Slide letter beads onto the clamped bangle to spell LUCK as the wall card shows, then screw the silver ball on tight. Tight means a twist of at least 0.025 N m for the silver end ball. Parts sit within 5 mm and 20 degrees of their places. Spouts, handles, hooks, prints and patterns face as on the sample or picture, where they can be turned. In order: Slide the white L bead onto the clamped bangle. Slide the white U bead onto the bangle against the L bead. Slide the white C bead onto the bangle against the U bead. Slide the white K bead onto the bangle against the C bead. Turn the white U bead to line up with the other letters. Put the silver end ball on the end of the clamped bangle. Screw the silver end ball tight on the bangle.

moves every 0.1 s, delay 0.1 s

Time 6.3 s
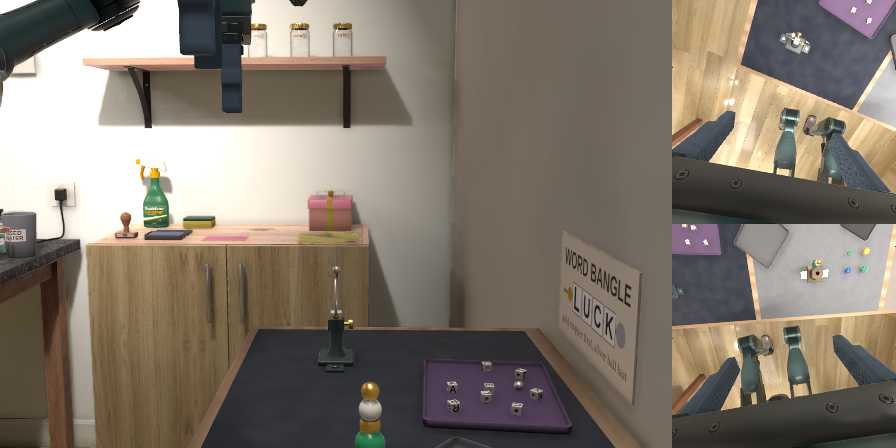C509 R477490376500600500512500401110e450448307 L470498468500600500512500401110e415456520

hold
B504497496
B514491488
B527482477
B537475468
B542471464
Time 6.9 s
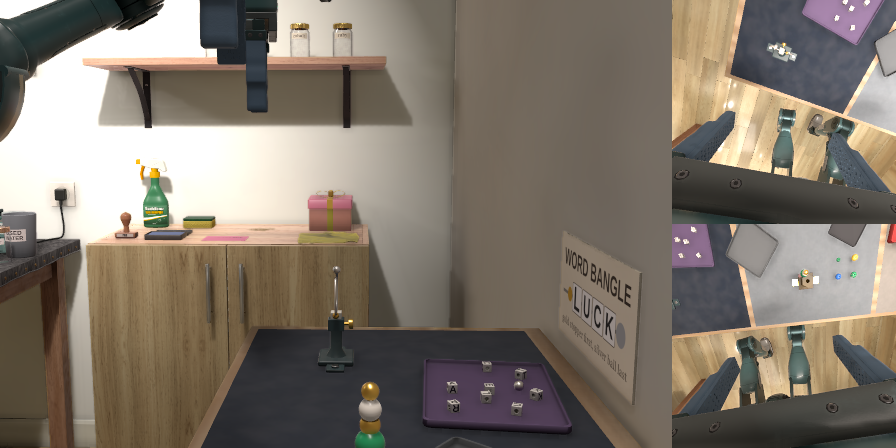C509 R482490370500600499508499400110e453448302 L478498462501600499508499400110e426456515

B540472465
B534477471
B522485480
B509494491
hold
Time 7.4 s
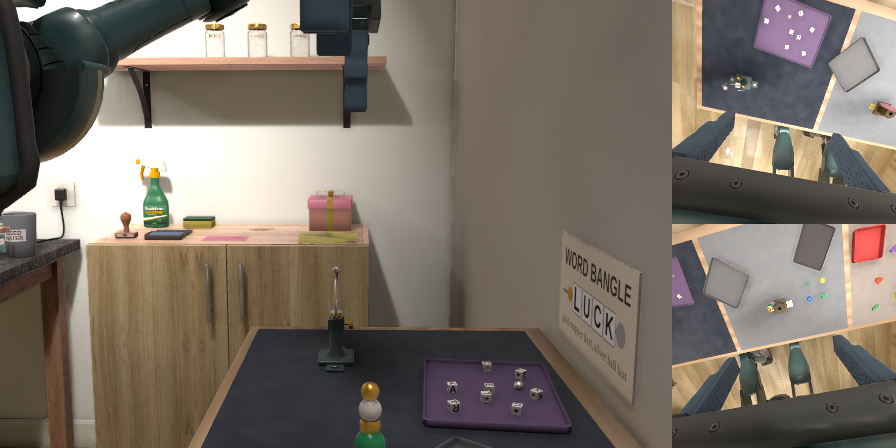C509 R500491345499600500496500400110e461448282 L506498437500600500496500400110e460456497

hold
hold
hold
hold
hold
L507508500
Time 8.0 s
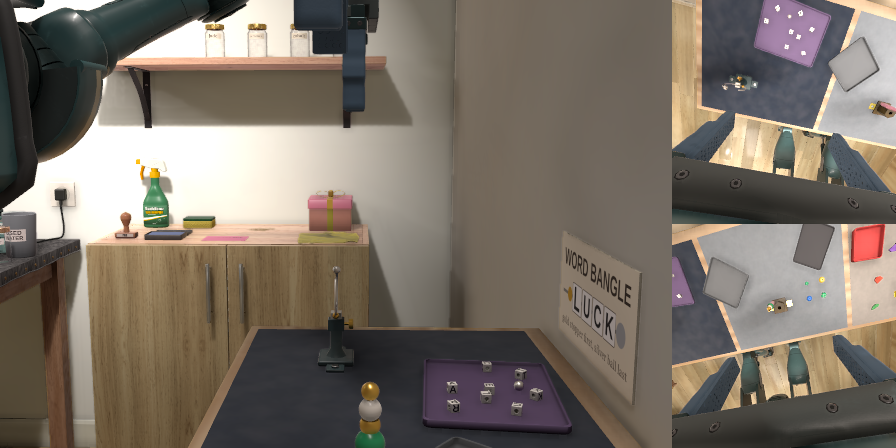C509 R499490346500600500496500400110e461448282 L505498438500600500497500400110e460456497

L515518500
L524529499
L530538499
L533544499
L534546499e520514487
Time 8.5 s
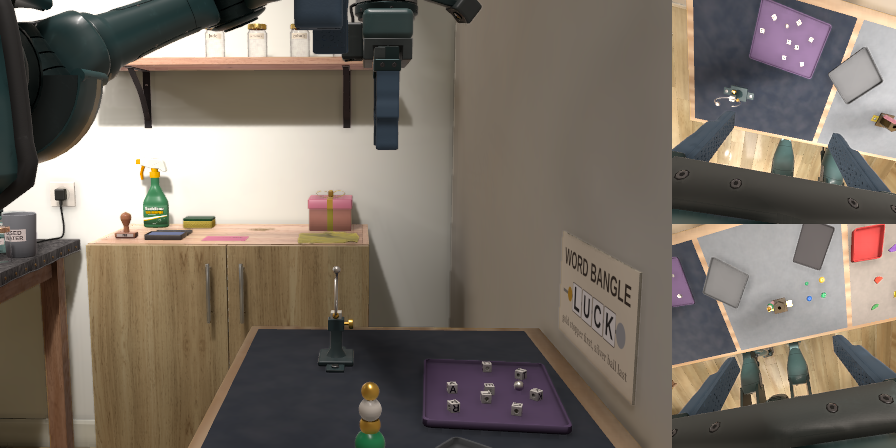C509 R499490346500600500496500400110e461448282 L515510437500600500497500400110e466460494

L533548499e520515486
L532549499e520519486
L529549500e519521486
L524547500e517520486
L517541499
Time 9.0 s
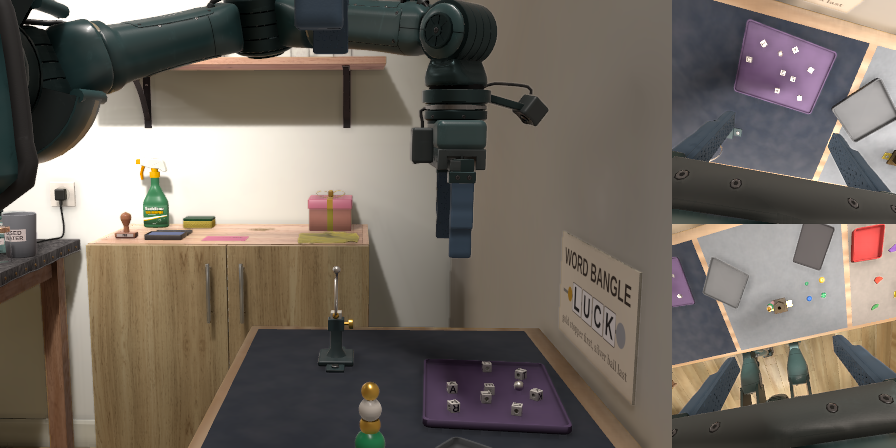C509 R499490346500600500496500400110e461448282 L533536437500600500497500400110e477470487

L511535500
L506526500500500500500
L503518500
L501509500
hold
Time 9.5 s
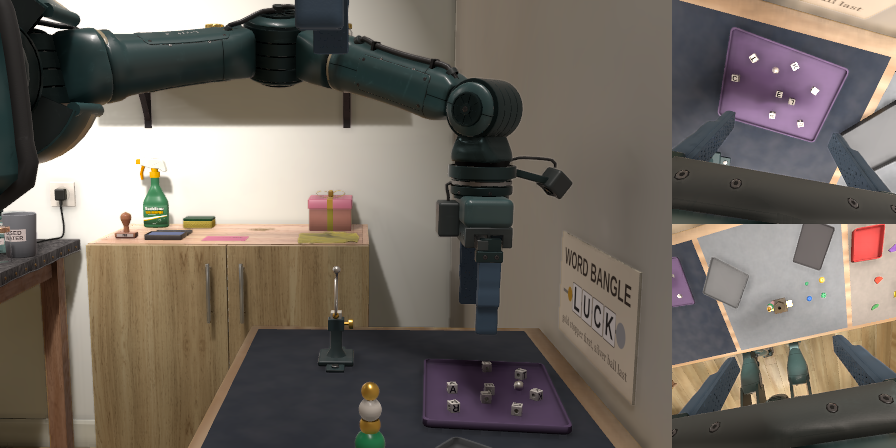C509 R499490346500600500496500400110e461448282 L538554437500600500497500400110e482479483

hold
hold
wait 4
L501506499500483500460
L503512499500465500460e503501495
L503514499501458500460
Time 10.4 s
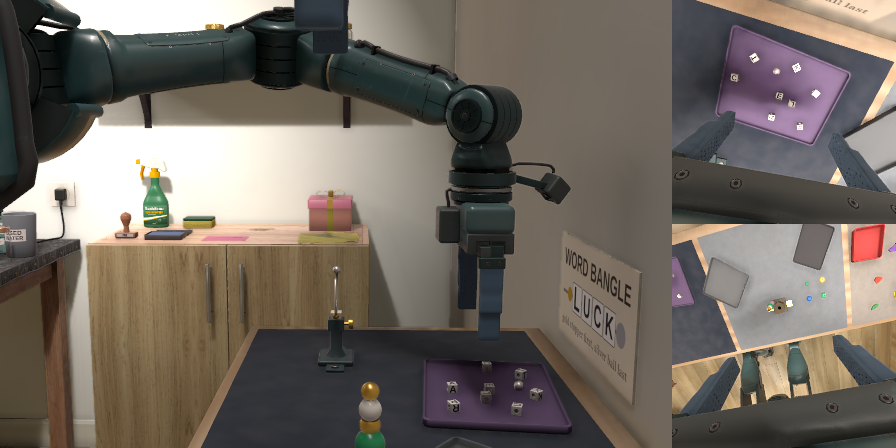C509 R499490346500600500496500400110e461448282 L539555437500600500507500400109e482479482

L503511499501456500460
L502511499500456499460
L501511499500455499460e503502496
L501511498500455500460e503498494
L502510498500456500460
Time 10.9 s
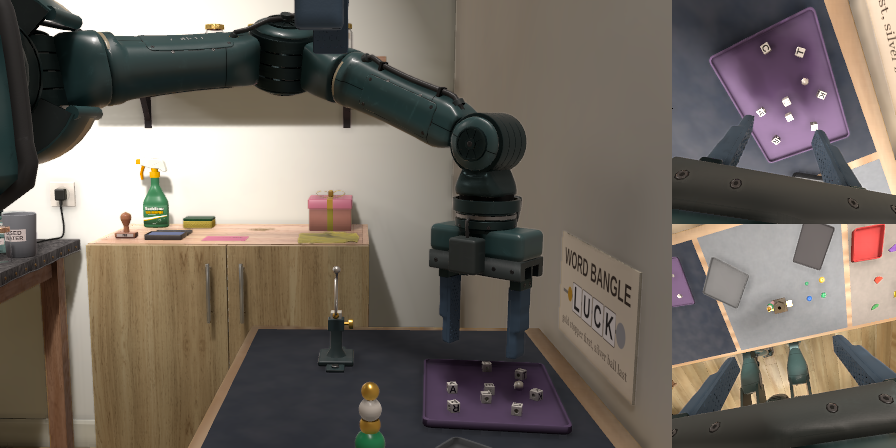C509 R499490346500600500496500400110e461449282 L540561436500600500573500431069e484481480

L502512498500459500460
L502512498500464500468
L501508498501478500500
hold
hold
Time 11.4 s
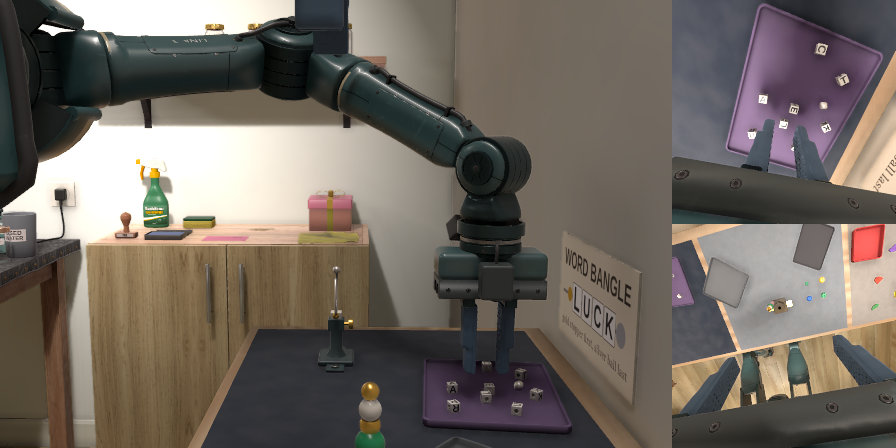C509 R499490346500600500496500400110e461448282 L541568435500600500600500500019e486482476

hold
L500504501499502499500
L500508501499503499500
L500510500
L500510500500501500500
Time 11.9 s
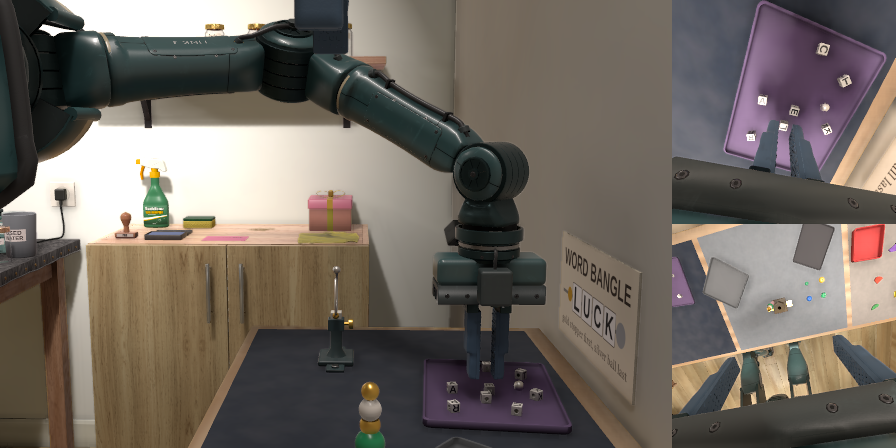C509 R499490346500600500496500400110e461448282 L541569435501600500600499499014e486483477

L500509500500501500500
L500508500
L500507500
L500505500
L500503500
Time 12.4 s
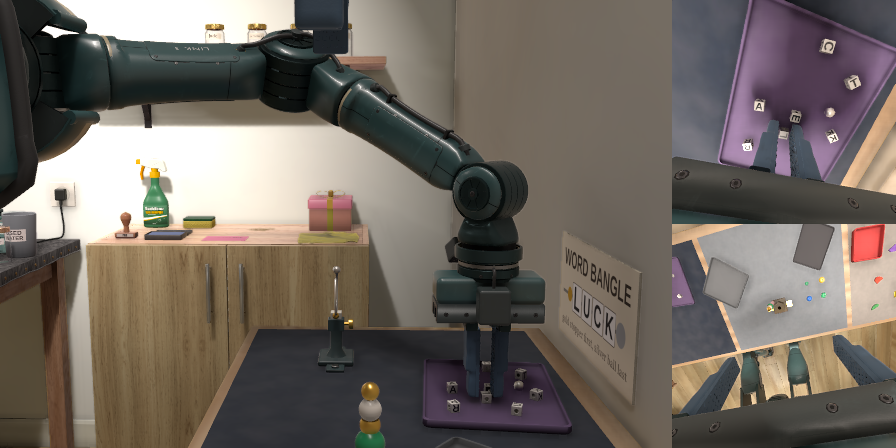C509 R499490346500600500496500400110e461448282 L541574435501600500600499498014e486486476

hold
hold
L500500500500500500494
hold
L500501500
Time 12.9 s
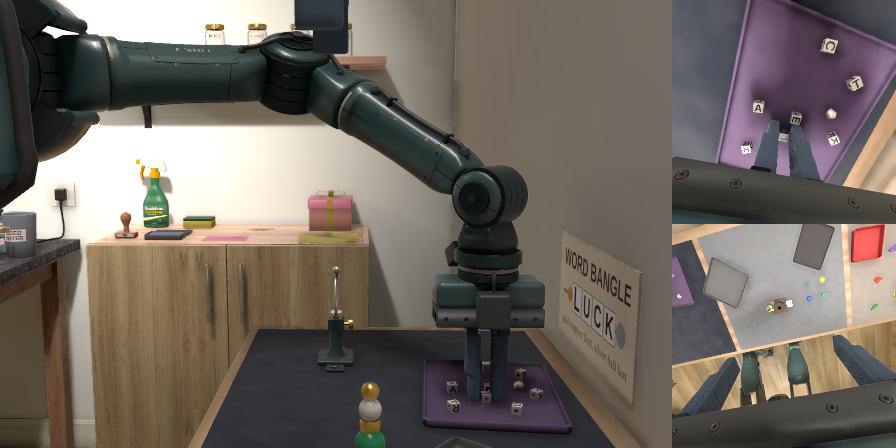C509 R499490346500600500496500400110e461448282 L541575435501600500600499498013e486487476

hold
L500501500500500500497
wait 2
L499489501501500500500e499489500
L497476504503500500500
L493462511508501499500
L487454519514501499500e491474510
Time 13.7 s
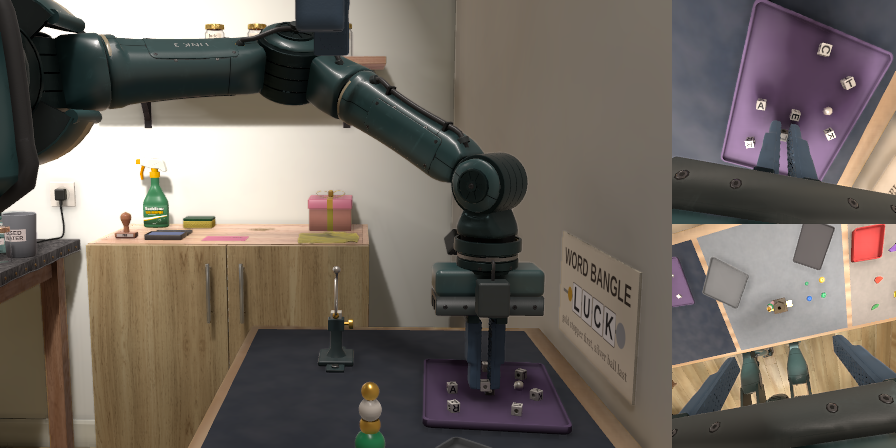C509 R499490346500600500496500400110e461449282 L540570436501600502600499497009e486482477

L481453527519501499500e489472510
L477458533522500500500e488476510
L474463537523500500500e488484512
L473467537522501499500e487484512
L475475534518501499500e486483511
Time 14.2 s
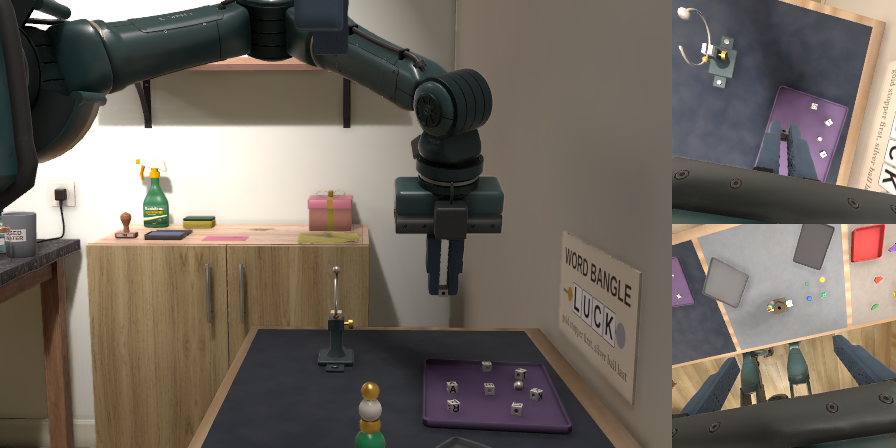C509 R499490346500600500496500400110e461448282 L529547451502593536600499496009e479469483

L478483530513500500500
L483491524509500501500
L488497517506500501500
L494500508
L498500503
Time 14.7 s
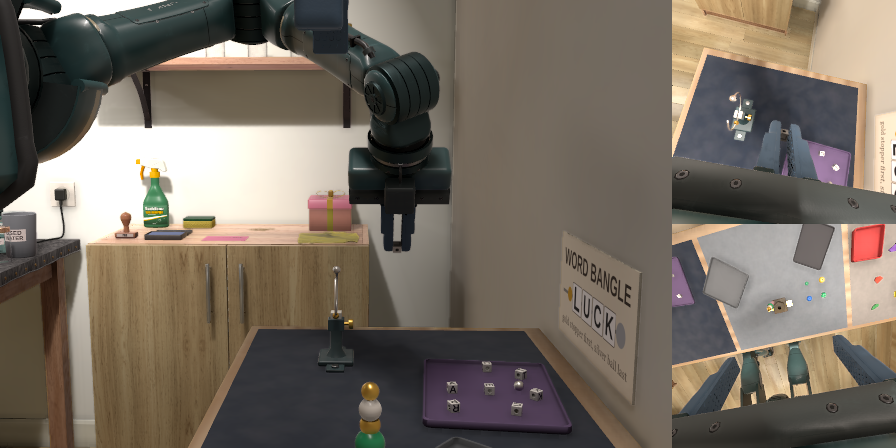C509 R499490346500600500496500400110e461448282 L519538465504583555600499494009e473464489

hold
hold
L491502502502500500500
L481504505504499500500
L471505509506499499500
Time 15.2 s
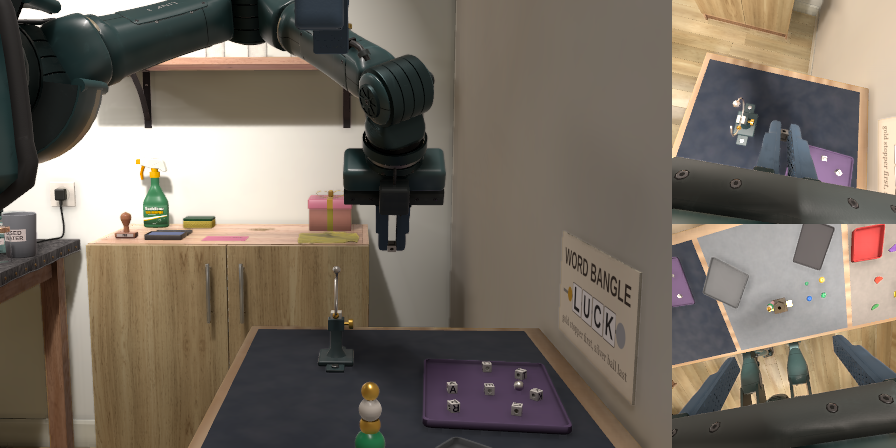C509 R499490346500600500496500400110e461448282 L518538467503582557600500495009e472464490

L466507511509499499500
L469509509508498500500
L477512506505499500500
L487512501503500500500e503510502
L495511497e506512499
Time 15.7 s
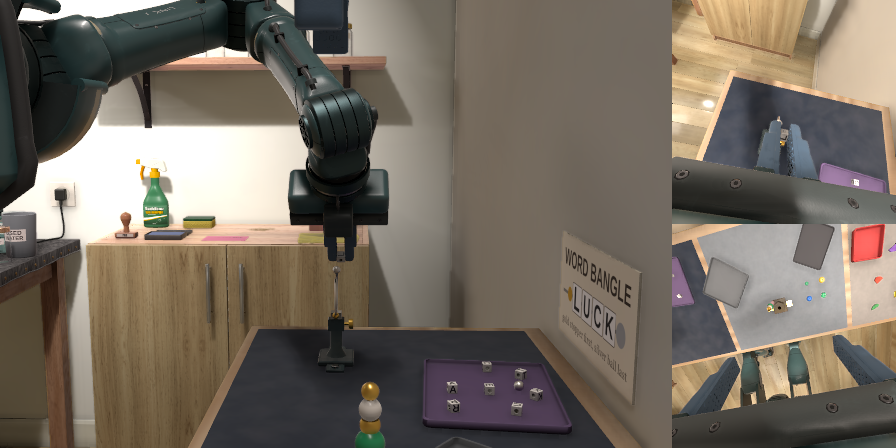C509 R499490346500600500496500400110e461448282 L501543471503574567600499497009e470466493

L500507496
hold
hold
hold
L501500499
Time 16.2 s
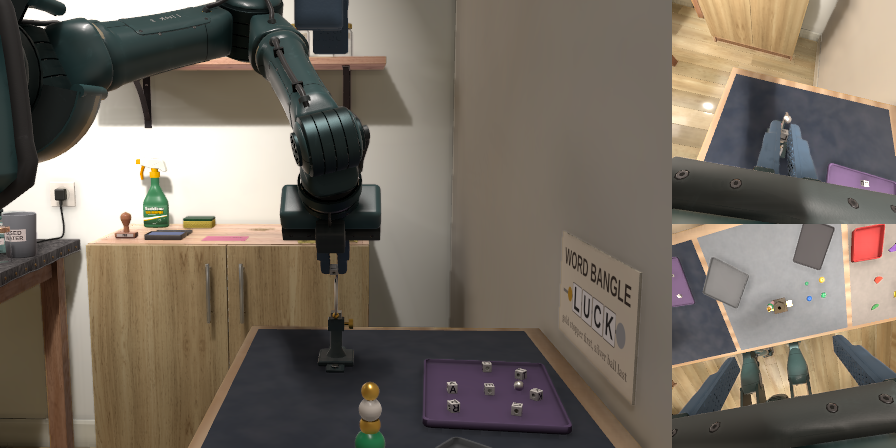C509 R499490346500600500496500400110e461448282 L500546470503573568600499497009e472469493

L501500498500499500500
L501501497
L501502497
L500503497
L500503497
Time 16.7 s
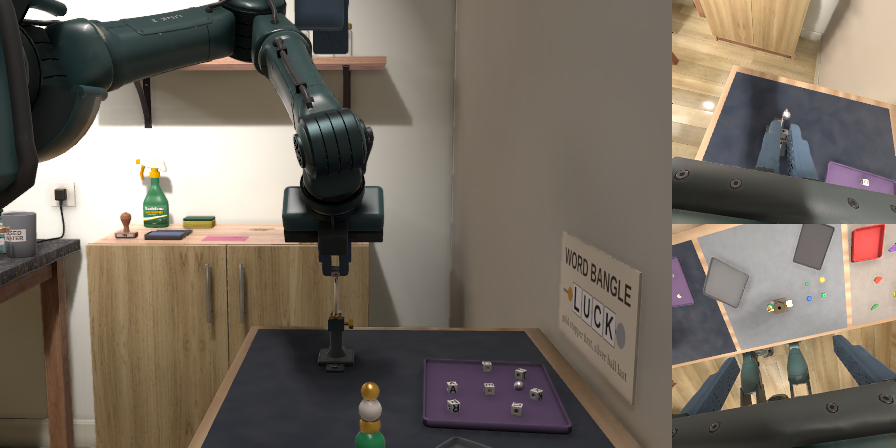C509 R499490346500600500496500400110e461448282 L501547469502573568600499498009e473470492

L500503497
L500502498
L500502498
L500502497
L500502497502500500500
